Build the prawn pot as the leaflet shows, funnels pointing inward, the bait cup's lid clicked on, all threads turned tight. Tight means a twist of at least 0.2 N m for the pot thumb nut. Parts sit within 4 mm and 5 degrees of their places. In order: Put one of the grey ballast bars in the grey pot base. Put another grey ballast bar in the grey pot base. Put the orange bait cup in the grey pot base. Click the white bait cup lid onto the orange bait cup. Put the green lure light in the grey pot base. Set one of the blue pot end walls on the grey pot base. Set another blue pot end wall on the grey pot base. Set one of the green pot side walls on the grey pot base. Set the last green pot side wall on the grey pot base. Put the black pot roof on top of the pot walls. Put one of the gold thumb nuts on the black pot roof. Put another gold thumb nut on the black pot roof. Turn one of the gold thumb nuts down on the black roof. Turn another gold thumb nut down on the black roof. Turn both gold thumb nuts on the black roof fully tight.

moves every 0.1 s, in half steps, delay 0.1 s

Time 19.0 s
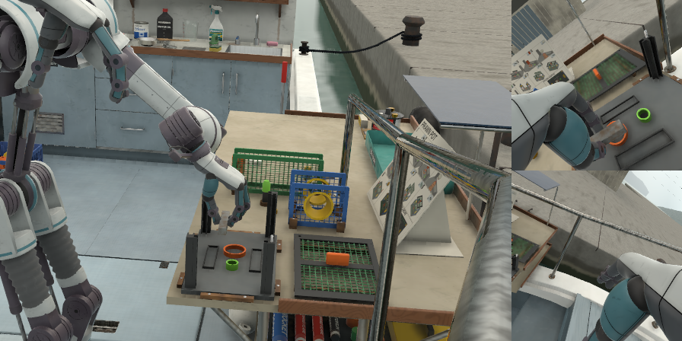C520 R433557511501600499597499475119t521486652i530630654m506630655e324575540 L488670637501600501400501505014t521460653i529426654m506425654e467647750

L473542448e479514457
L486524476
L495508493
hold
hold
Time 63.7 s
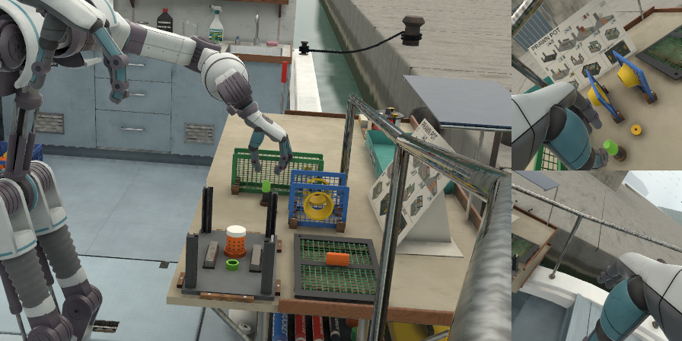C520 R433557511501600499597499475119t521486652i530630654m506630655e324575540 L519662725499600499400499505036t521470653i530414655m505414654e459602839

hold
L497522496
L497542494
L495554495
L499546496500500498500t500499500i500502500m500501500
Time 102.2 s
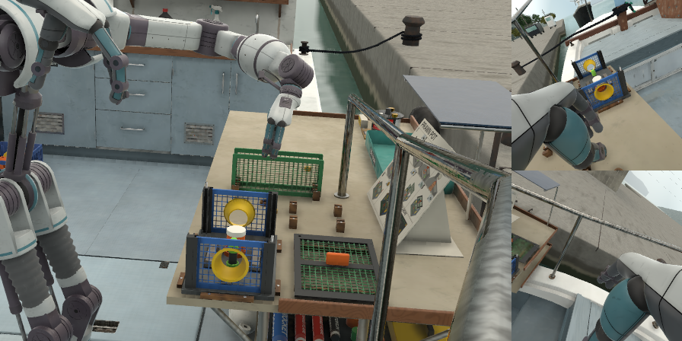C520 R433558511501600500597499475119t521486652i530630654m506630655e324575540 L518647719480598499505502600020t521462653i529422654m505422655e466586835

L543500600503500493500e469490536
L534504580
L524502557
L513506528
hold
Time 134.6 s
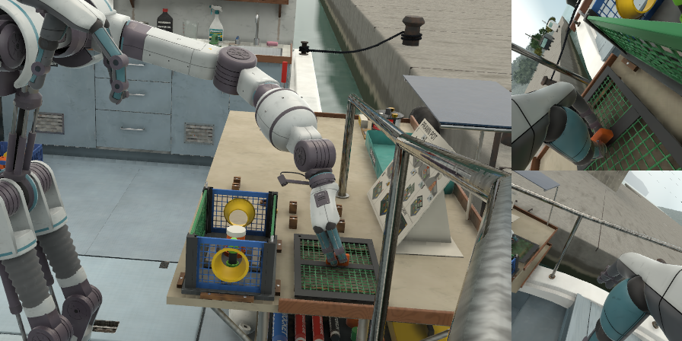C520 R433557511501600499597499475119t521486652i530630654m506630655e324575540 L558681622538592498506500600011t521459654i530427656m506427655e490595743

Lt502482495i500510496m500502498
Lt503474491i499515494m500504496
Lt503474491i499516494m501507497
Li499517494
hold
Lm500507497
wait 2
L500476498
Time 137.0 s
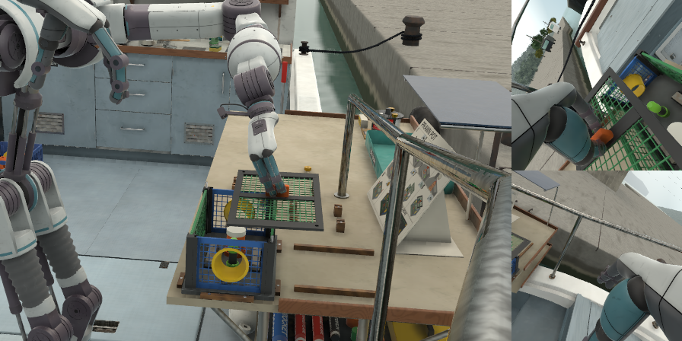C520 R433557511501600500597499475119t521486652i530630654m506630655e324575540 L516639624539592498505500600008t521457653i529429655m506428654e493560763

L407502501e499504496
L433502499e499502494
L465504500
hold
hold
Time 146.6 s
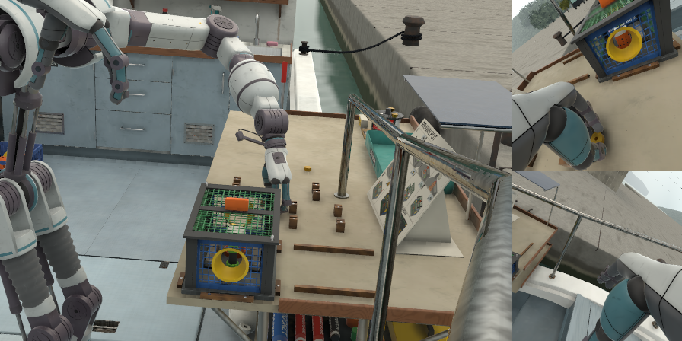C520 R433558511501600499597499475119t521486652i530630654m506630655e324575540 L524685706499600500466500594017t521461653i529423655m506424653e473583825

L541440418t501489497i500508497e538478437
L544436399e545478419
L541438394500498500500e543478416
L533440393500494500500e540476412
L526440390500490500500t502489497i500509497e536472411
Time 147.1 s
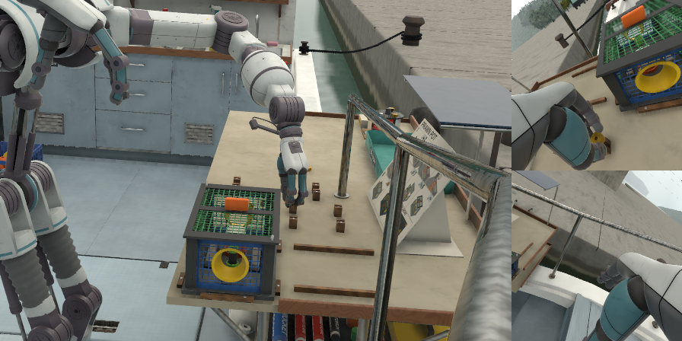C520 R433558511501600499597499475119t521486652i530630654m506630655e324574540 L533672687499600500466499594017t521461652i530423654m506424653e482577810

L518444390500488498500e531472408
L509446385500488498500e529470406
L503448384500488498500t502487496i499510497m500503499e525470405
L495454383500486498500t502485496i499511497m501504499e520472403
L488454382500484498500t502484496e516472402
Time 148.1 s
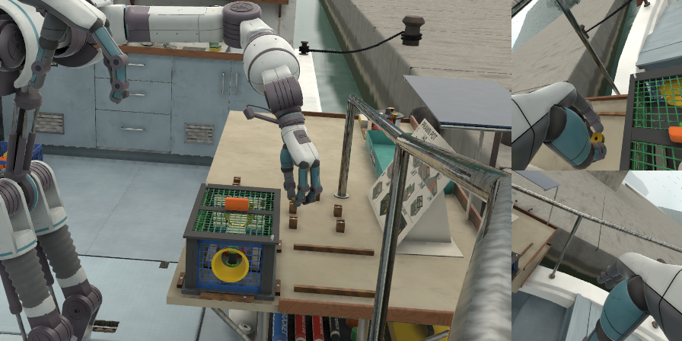C520 R433557511501600499597499475119t521486652i530630654m506630655e324574540 L532647630499600500446499584016t521461653i530424654m506425654e493564761

L458472383498486498500e488484392
L456476384500488498500t503483495e482486390
L453484386500488500500e479494388
L455484390500490498500e474496395
L465488411500492498500e475500413
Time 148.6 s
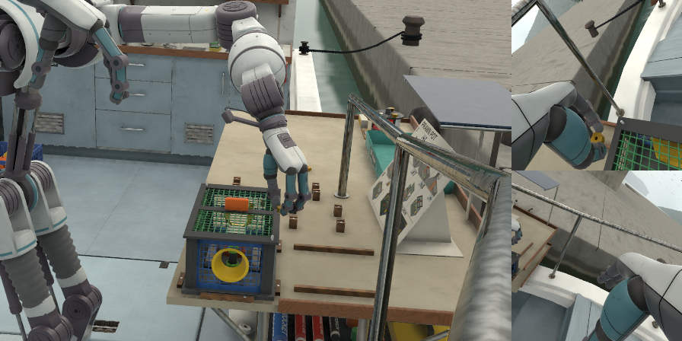C520 R433557511501600499597499475119t521486652i530630654m506630655e324574540 L521640598499600500435499576016t521461653i530424654m506425654e490561734

L475496435e479504437
L488498467e488502467
Lt502489497i499508498m500503499
L500500502
hold
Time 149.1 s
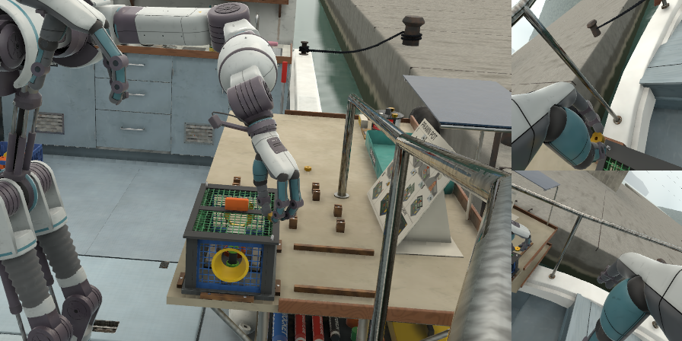C520 R433558511501600500597499475119t521486652i530630654m506630655e324575540 L516640586500600500433500575016t521461653i530423654m506425654e486561719

hold
L500504498
L500508500
L500512500
L500512502
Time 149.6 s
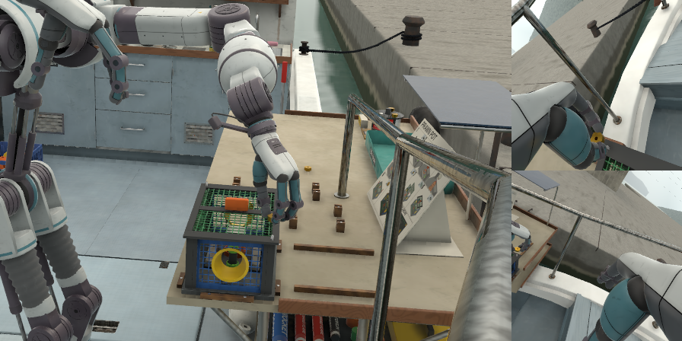C520 R433558510501600500597499475119t521486652i530630654m506630655e324575540 L516641586500600500433500575016t522461653i530423655m506425654e486561720

L500512500
L500512500
L500512500
L500514500
L500512500
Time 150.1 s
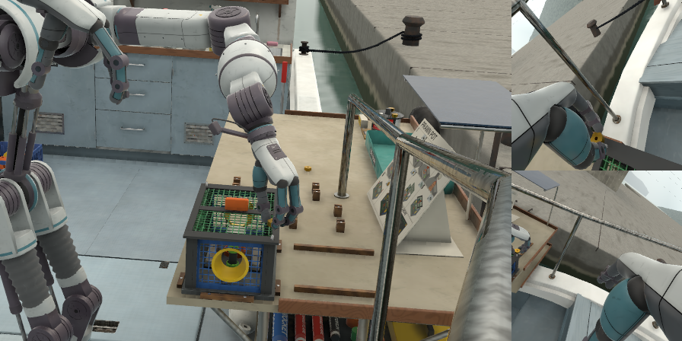C520 R433558511501600499597499475119t521486652i530630654m506630655e324575540 L516643586500600500433500575016t522461653i530423655m506425654e486563719

L500512500
L500512502
L500512502
L500512500
L500512500
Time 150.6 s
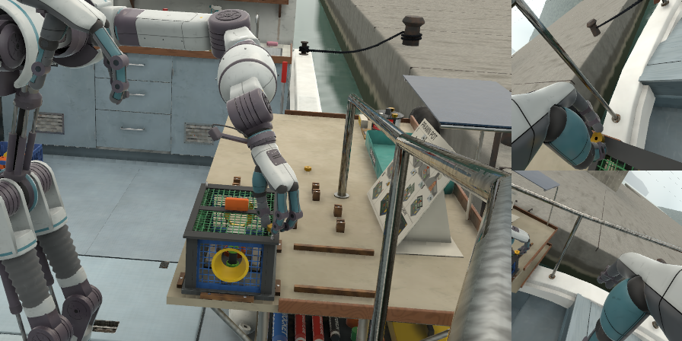C520 R433558511501600500597499475119t521486652i530630654m506630655e324575540 L516647587500600500433500575016t522461653i530423655m506425654e486565719

L500514500
L500512500e500502498
L500512500e499500496
L500510500
hold
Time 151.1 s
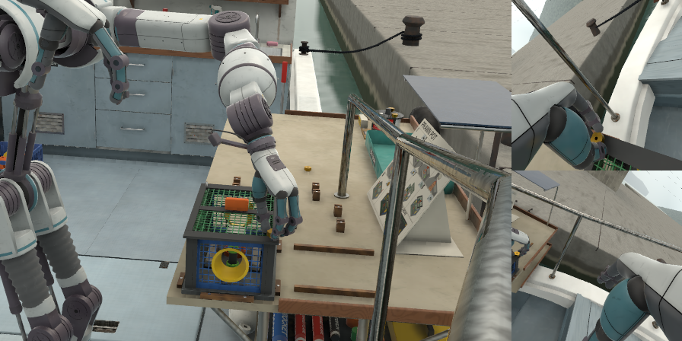C520 R433558511501600500597499475119t521486652i530630654m506630655e324575540 L516649586500600500433500575016t522461653i530423655m506425654e486566719

L500502500
Lt501489497
hold
Lt501487496i500510497
Lt501493498i500506498m500502499
L500502500t500499500i500501500m500501500
Lt500501500i500499500m500499500
hold
Lt500501500i500499500m500498500
Lt500501500i500499500
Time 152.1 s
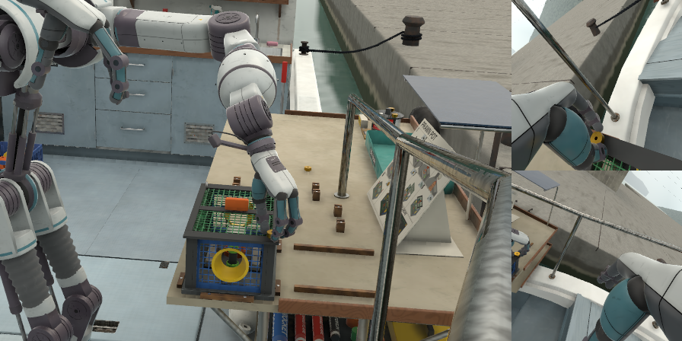C520 R433558511501600500597499475119t521486652i530630654m506630655e324575540 L516650586500600500433500575019t521462653i530422655m505424654e486567719

Lt500503500i500497500m500497500
hold
Lt500501500
Lm500498500
Rt500503501i500497501m500497500 L500490502t500503500i500498500m500496501
Rt500506501i500494501m500493500 L501466504t500503500
Rt500509501i500491501m500490500 L506454525
Rt500510501i500490500m500489500 L517462566498504500500e520470570
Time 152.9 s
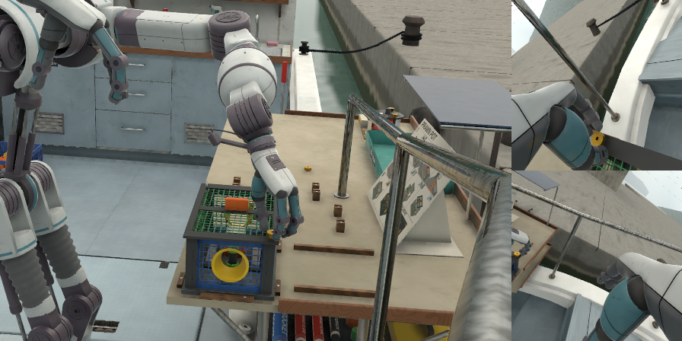C520 R433558511501600500597499475117t521489653i530626655m506627654e324575540 L516648587500600500433500575029t521467653i530417655m505418654e487566719

Rt500511500i500490500m500489500 L530482605500506500500e528476605
Rt500511500i500490500m500489500 L535490626500508500500e529482623
Rt500510500i500490500m500489500 L534500630500510502500e523492628
Rt500510500i500489500m500489500 L534504632500512502500e517494629
Rt500511500i500489500m500489500 L532504629500512502500e509496626
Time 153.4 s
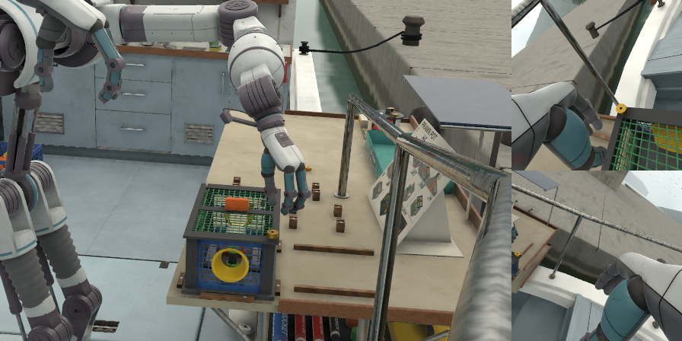C520 R433558511501600500597499475084t522506653i530610655m506610654e324575540 L522643610500600499437501578030t521468653i530417655m505417655e492560744

Rt500510500i500489500m500489500 L530508629500512502500e502500623
Rt500509500i500489500m500489500 L528510629500512502500e498504622
Rt500509500i500489500m500489500 L530512631502512502500e491506619
Rt500509500i500489500m500489500 L528518631502514502500e487512616
Rt500509500i500494500m500495500 L530516629500514502500e480510613
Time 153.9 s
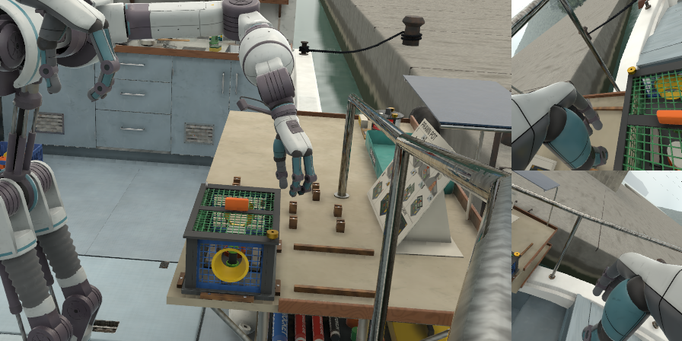C520 R433558511501600500597499475052t521520654i530593655m506593655e324575540 L529645642500600499446501584031t521468653i530417655m505417655e492561775

Rt500509500i500494500m500495500 L528520629500516502500e476514609
Rt500504499i500494499m500497499 L528522629500516502500e473520606
Rt500499500i500498500m500499500 L527518627502516500500e468522603
Rt500501500m500499500 L525522628502514502500e465526597
Rt500505499i500497499m500499500 L525524628502514502500e463528591
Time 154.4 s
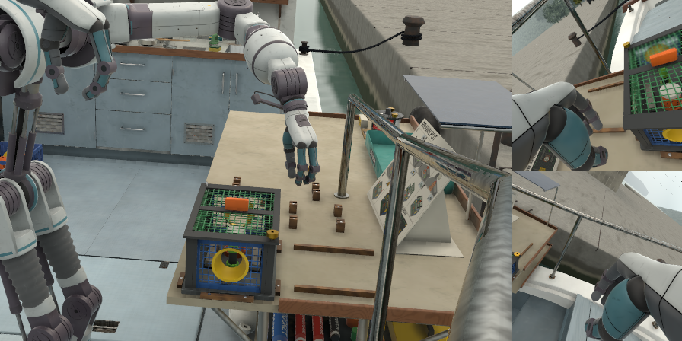C520 R433558511501600500597499475033t522530653i530582654m506585654e324575540 L536649674500600499457501591031t521468653i530417655m505417655e486564802

Rt501516497i500490498m500495499 L526526630500516502500e460532588
Rt500502500i500501500m500499500 L523528628500516502500e459534582
Ri500504501 L523526628500516500500e458534574
L521528626502516500500e456532566
L523528626502516500500e457530560
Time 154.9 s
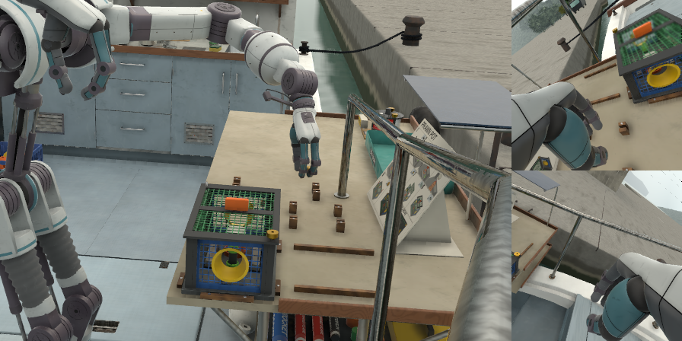C520 R433558511501600500597499475026t522535653i530581654m506583654e324575540 L542655706499600499470501595031t521468653i530417655m505417655e475572824

L521532626500516502500e462528553
L521534626500516502500e463526547
L523532626502514500500e465524542
L523528626502514500500e467520536
L519536627502514502500e473520531
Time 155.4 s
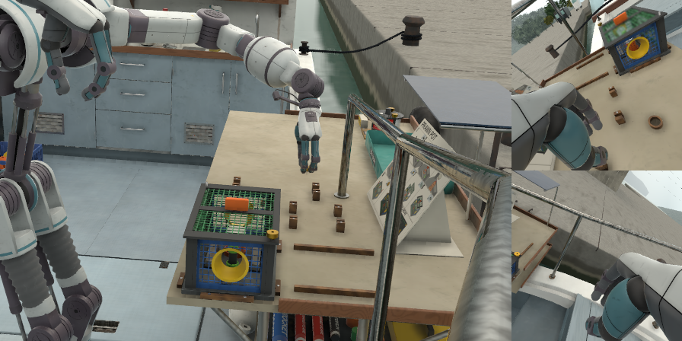C520 R433557511501600500597499475030t521533653i530583655m506583654e324575540 L547662738500600499483501599031t521468653i530417655m505417655e465579837

L519534625500514502500e476518524
L521530624502514500500e479514520
L521530626502512500500e482514515
L517534627502512502500e488516510
L517534627500510502500e493516505
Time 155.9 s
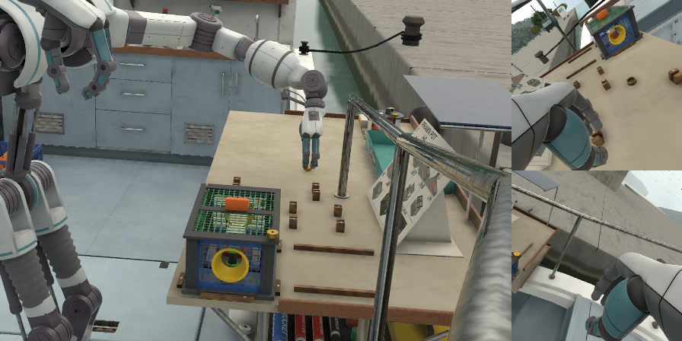C520 R433557511501600500597499475030t521533653i530583655m506583654e324574540 L552670770500600499495501600031t521468653i530417655m505417655e459584843

L521530624502510500500e498516500
L521532624502508500500e503518493
L518530610502508500500e508518488
L513526587502506500500e510514488
L507518556
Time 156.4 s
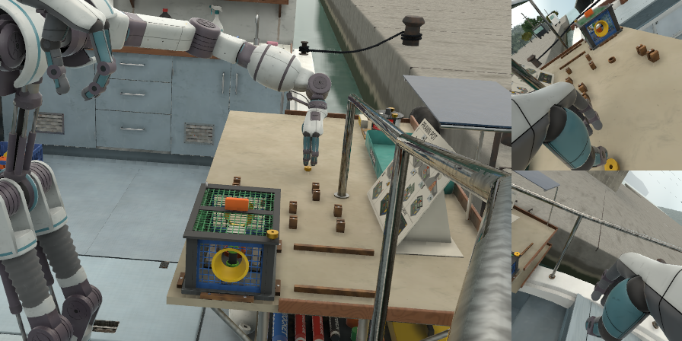C520 R433558511501600500597499475030t521533653i530583655m506583654e324574540 L556678798499600499502501600031t521468653i530417655m505417655e458588843

L504508526
hold
hold
hold
L499514496
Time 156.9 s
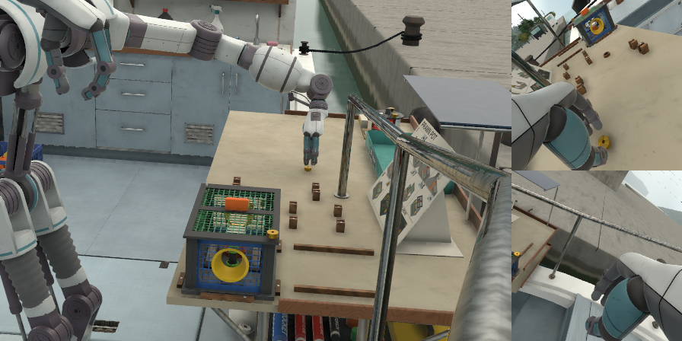C520 R433558511501600500597499475030t521533653i530583655m506583654e324575540 L557681808499600499504501600031t521468653i530417655m505417655e459590842

L499528494t500498500i500502500m500502500
L497536494t500495500i500506500m500505500
L499532496t500495500m500506500
L500520498t500496500i500506500m500506500
Lt500499500
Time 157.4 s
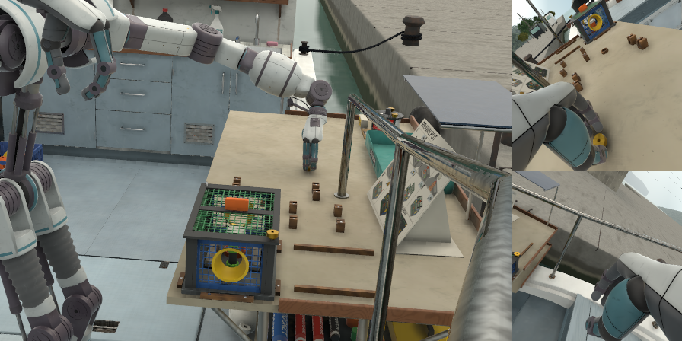C520 R433558511501600500597499475030t521533653i530583655m506583654e324575540 L557686807499600500504500600024t521465653i530420655m505420655e460593841

Lt501494499i500504499m500501499
Lt501489497i499507497m501502498
Lt501492498i499505498m500500499
Lt501492498i500506498m500502499
Lt501491498i500508498m500503499
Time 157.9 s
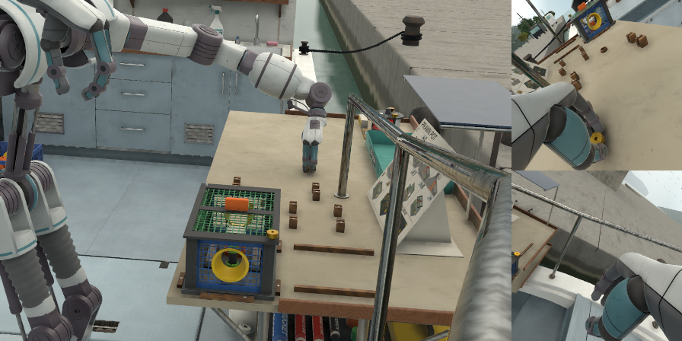C520 R433558511501600500597499475030t521533653i530583655m506583654e324575540 L557688807499600500504500600018t521462653i530423654m506424654e460593840

Lt501489497i500509498m500504499
Lt501488497
hold
L498498498i499509497
L491484485500498500500
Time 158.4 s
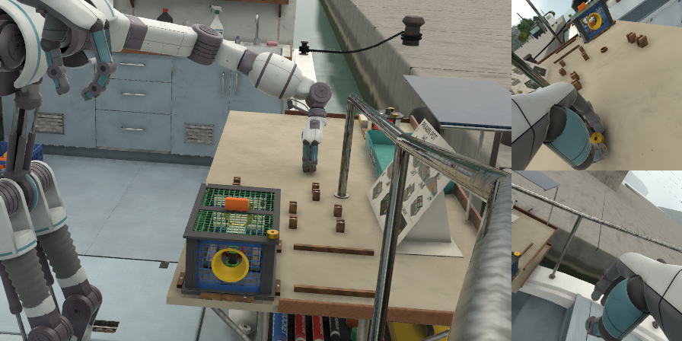C520 R433558511501600500597499475030t521533653i530583655m506583654e324575540 L557687807499600500504500600017t521462653i530424655m505425654e460593840

L482468464500494500500
L464456433500488500500e464464542
L446458408500482500500e456460550
L437460391500476500500t502486496i500510497m501504499e453462548
L435464387498472500500t502484495i500511496m501505498e458470541
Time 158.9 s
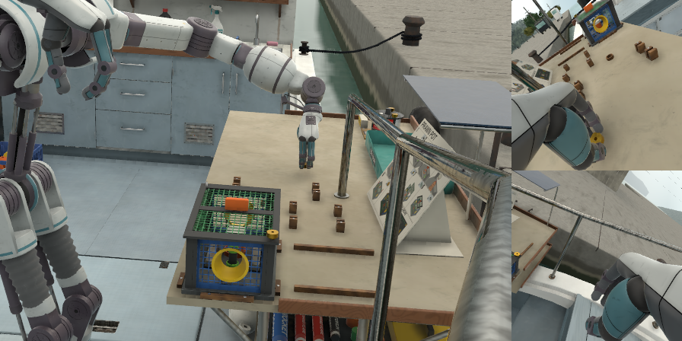C520 R433557511501600500597499475030t521533653i530583655m506583654e324574540 L552681798499600500499500600017t521462653i530424655m505425654e453587848

L436464385498470500500t502482495i500512496
L434466385498468500500i499512496
L434466385498466500500
L437464387498464500500e488476512
L438466393498466500500e497476505
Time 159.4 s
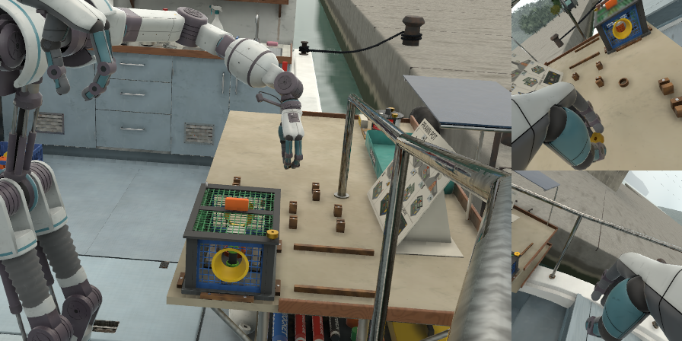C520 R433558511501600500597499475030t521533653i530583655m506583654e324574540 L536672770499600501474499596016t521461653i530425654m506425654e445580856

L440470396498466500500e504480499
L443470400498466500500
L443472400498466500500
L445470400498464500500
L442470398498462500500
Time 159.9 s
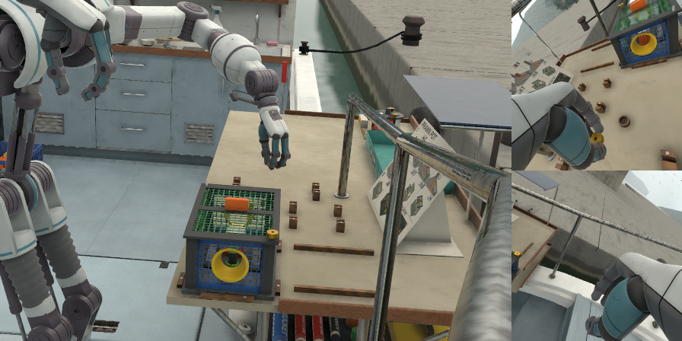C520 R433558511501600500597499475030t521533653i530583655m506583654e324575540 L521664744499600501446499584016t521461653i530425654m506425654e447576855

L440470394498462500500
L437466391500460500500
L437464387500460500500
L437466387500462500500e582514409
L437466387500464500500e587510392
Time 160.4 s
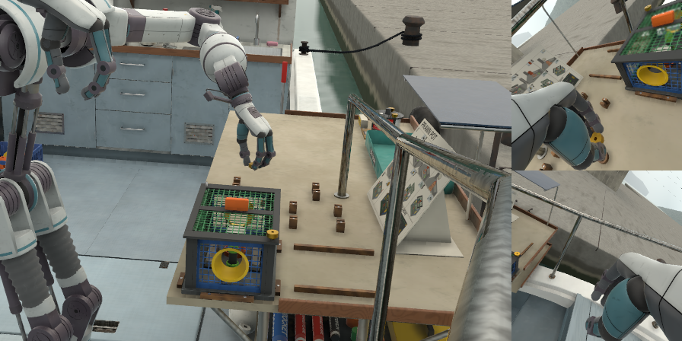C520 R433557511501600499597499475030t521533653i530583655m506583654e324574540 L505656715498600500420499560016t521461653i530425654m506425654e460580843

L437466387500464500500e589508376
L435464387500466500500t503483495m500506498e588506360
L435464387500470500500e582504346
L435466387502472500500e572502338
L437464387502474500500e561500332
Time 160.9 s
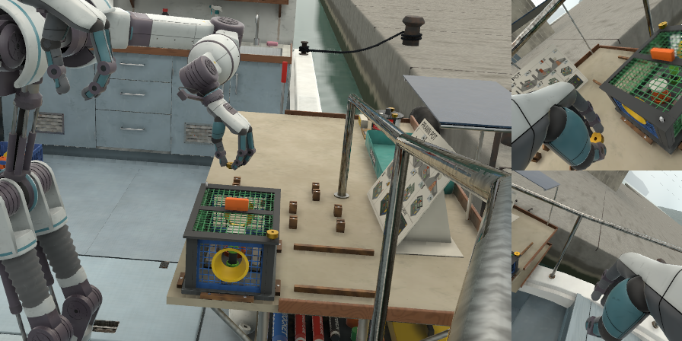C520 R433558511500600499597499475030t521533653i530583655m506583654e324574540 L489647687499600499406499534016t521461653i530425654m505425654e481582812

L442468396502478500500e545498343
L452480419502484502500e530502373
L468486444e516498414
L486494474500496500500
hold
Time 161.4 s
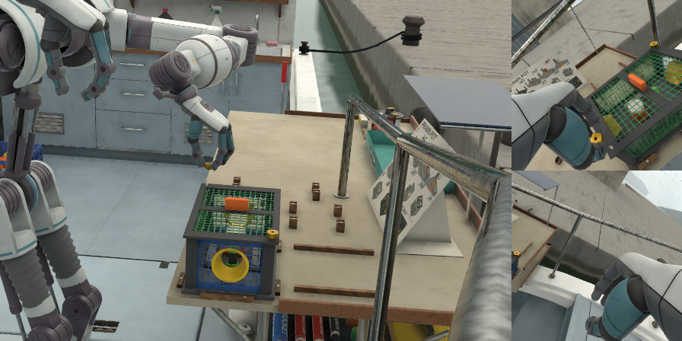C520 R433558510501600499597499475030t521533653i530583655m506583654e324574540 L477640665499600499402499518016t521461653i530425654m505425654e492582778

Lt503487496i500509497m501504498
L500498502t502489497i500508498
hold
L500504498m500503499
L500510500
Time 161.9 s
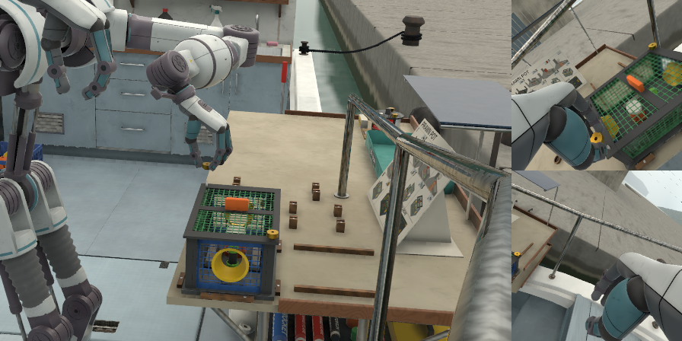C520 R433557511501600499597499475030t521533653i530583655m506583654e324574540 L476640663499600499401499517016t522461653i531424655m506425654e492582776

L500514500
L500512502
L500512500
L500512500
L500512500
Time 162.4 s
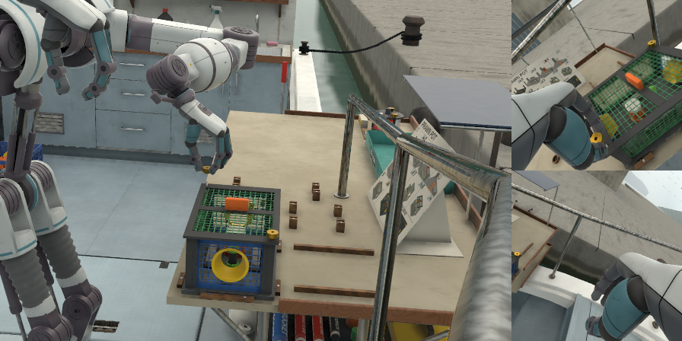C520 R433558511501600500597499475030t521533653i530583655m506583654e324575540 L476642663499600499401499517016t522461653i531424655m506425654e492584777

L500512500498500500500
L500512500
L500514500
L500512500
L500512500
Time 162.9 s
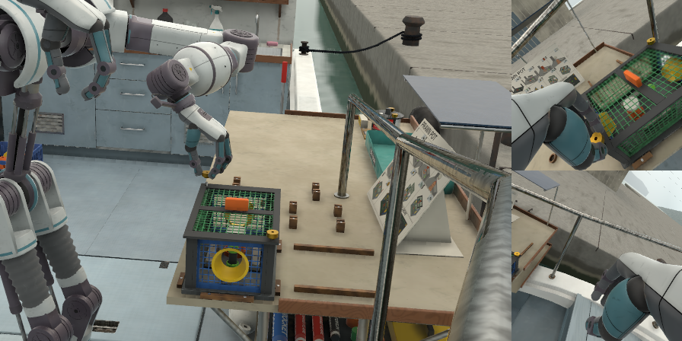C520 R433558511501600500597499475030t521533653i530583655m506583654e324574540 L476646663499600498401499517016t522461653i531424655m506425654e491586777

L500512500
L500512500
L500512500
L500512500e500500500
L500512500
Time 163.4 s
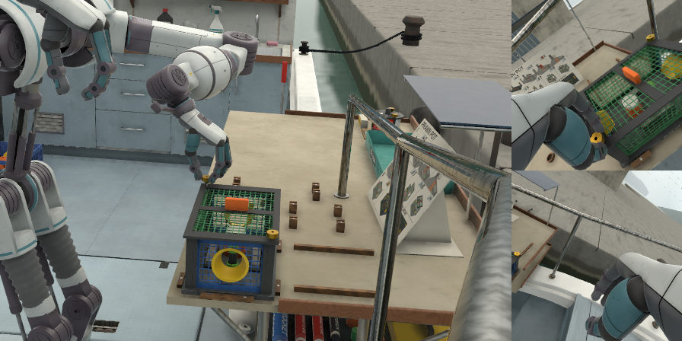C520 R433558511501600500597499475030t521533653i530583655m506583654e324574540 L476649663499600498401499517016t522461653i531424655m506425654e491588777

L500510500
hold
L500500500t501486496i499509497m501504498
Lm501505498
hold
hold
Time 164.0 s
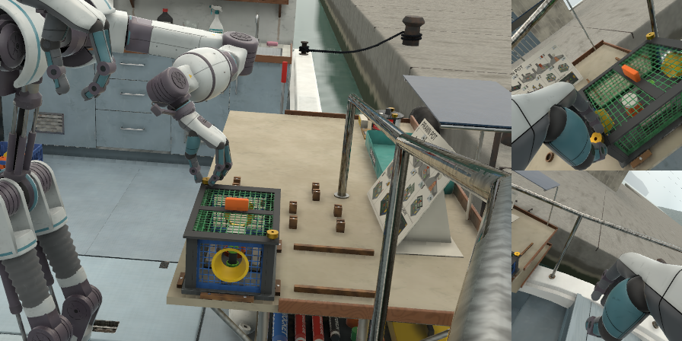C520 R433558511501600500597499475030t521533653i530583655m506583654e324574540 L476650663499600498401499517016t522461653i530425655m506425654e491588777

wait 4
R502504500
R502512500502498500500
R504520497502496502500
R506526497502494502500
R510530496504492501500e510514498
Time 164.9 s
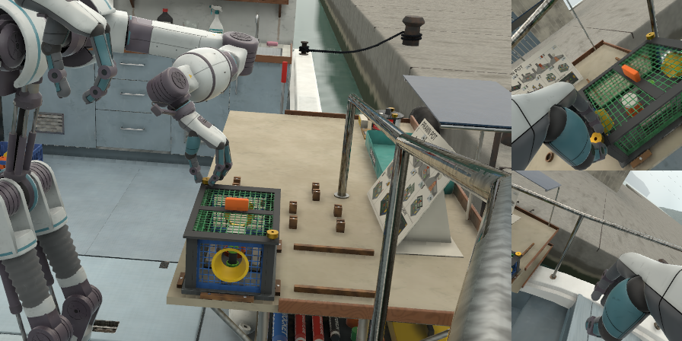C520 R433559511501600500597499476030t521533653i530583655m506583654e324576540 L476650663499600498401499517016t522461653i530425655m506425654e491588777

R512538498504490501500e512522498
R514544498506490501500e510530500
R516548501506488501500e512528500 Lt502484495i499511496m500505498
R521550503506486501500e518526499 Lt502483495
R525562506507484503500e522530498
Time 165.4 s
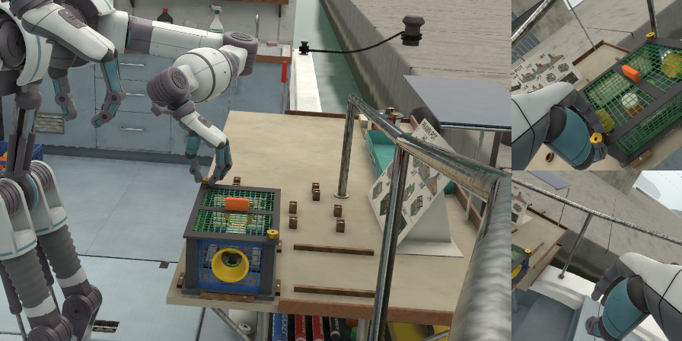C520 R436568510499600504599501483030t521533653i530583655m506583654e326581540 L476650663499600498401499517016t522461653i530425655m506425654e491588777

R530562509506482501500e524536500
R537564514508480501500e527538502 Lt501485496i499510497
R542566519508478499500e531538501 Lt501488497i499508498m501504499
R547570525508476499500e535536500
R552570530508476499500e541538501 Lt501488497
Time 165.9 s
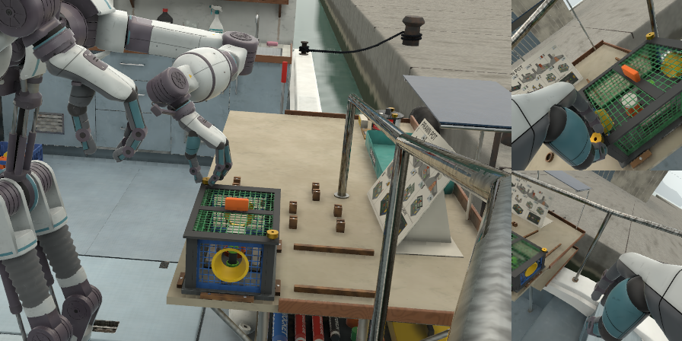C520 R444584514497599510600503501030t521533653i530583655m506583654e332589540 L476650663499600498401499517016t522461653i530425655m506425654e491588777

R557564535508474499500e545536503 Lt501487496
R561564540506472499500e549534504 Lt501486496i500510496m500505498
R566566546506470497500e554534505
R569560551506470497500e556528505 Lt501484495i499511496
R572558557505470495500e558524507 Lt501486496i499509497
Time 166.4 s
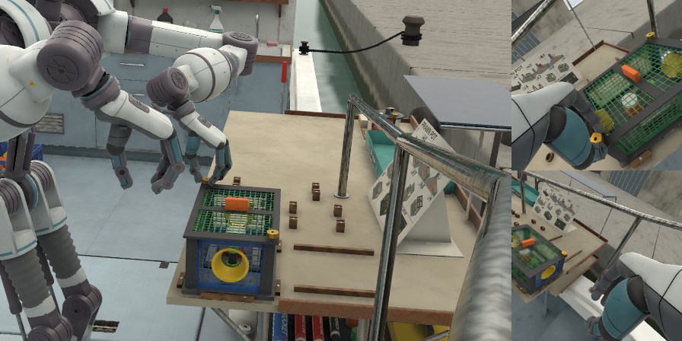C520 R457600522495599514598502522030t521533653i530583655m506583654e344598540 L476650663499600499401499517016t522461653i530425654m506425654e491588777

R576552564503470495500e562520506 Lt501489497i499507498m500504499
R576546568503468495500e564514508 Lt501488497i499508498
R575544573501468496500e568510507 Lm501504498
R575536573501468494500e566506509 Lt501487496i499509497
R575532575501468494500e569502511 Lt501488497
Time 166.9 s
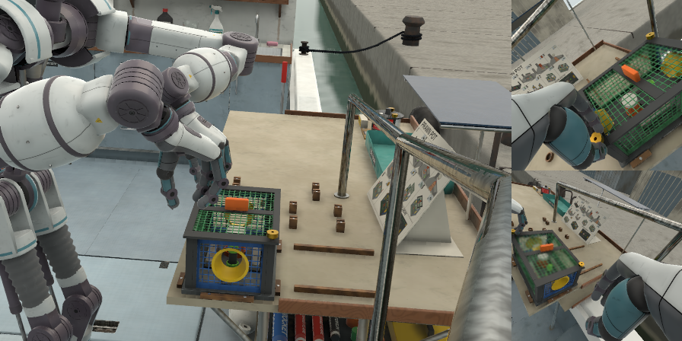C520 R477614539494599516587497550030t521533653i530583655m506583654e360602542 L476650663499600499401499517016t522461653i530425655m505425654e491588777

R573528575499468494500e569496511 Li500508498
R569522574499470494500e567492511
R565518572497470494500e563488512 Lt501488497
R561512571497472492500e561484514 Lt501486496i499509496
R556512568495474493500e559482514
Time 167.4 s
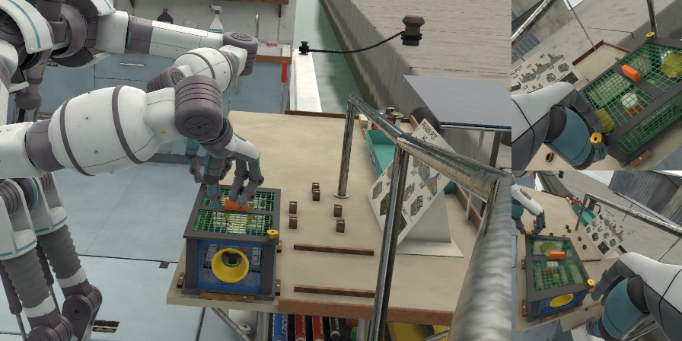C520 R495621558494599513570494572030t521533653i530583655m506583654e378601545 L476650663499600499401499517016t522461653i530425655m506425654e491588777

R551508564495474495500e557478513 Lt501485495i499510496m500505498
R547508561495476495500e555478513 Lt501486496i500508497
R544504556495478495500e551476512 Lt501489497i500507498m500504499
R539498550495480495500e545472513 Lt501487497i499509498
R534502545493480497500e543474513 Lt500488497i499508498
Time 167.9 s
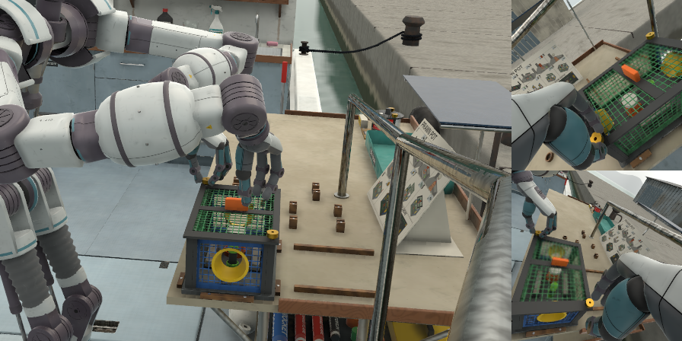C520 R508622574497600508552495585030t521533653i530583655m506583654e392596549 L476650663499600499401499517016t522461653i531425654m505425654e491588777

R531500539495482497500e538476512 Lt501486496i499509497m501505498
R528500534495486497500e532478511 Lt501487496
R523500529495488497500e526480510 Li499508497m501504498
R518496525495490497500e522482509 Lt501486496i499509497m500505498
R513498520496490499500e517484507
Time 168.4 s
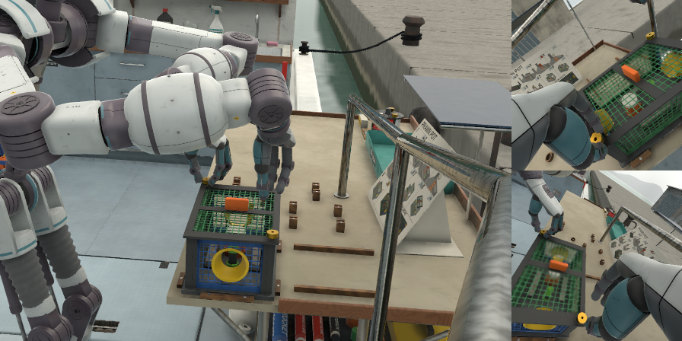C520 R516623584499600503539498592030t521533653i530583655m506583654e401590552 L476650663499600499401499517016t522461653i530425654m506425654e491588777

R511500514498492498500e515490506
R508496509e509492503 Lt501484495i500510497
R505498505500498498500e504496501 Lt501483495i500511497
Lt500488497i500507498m501504499
Lt500489497
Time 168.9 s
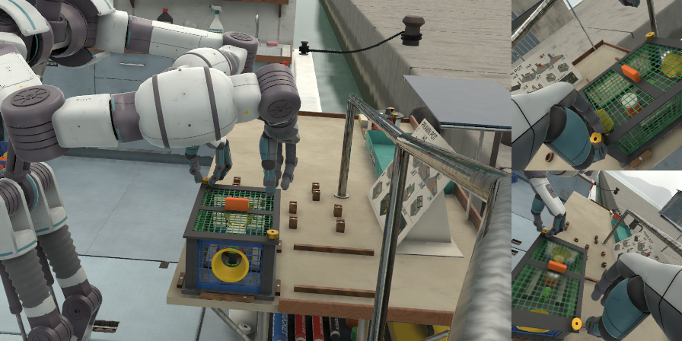C520 R518622587500600500534500594030t521533653i530583655m506583654e404587553 L476650663499600498401499517015t522461653i530425654m505425654e491588777

hold
hold
R500522500
R500546500
R502572500
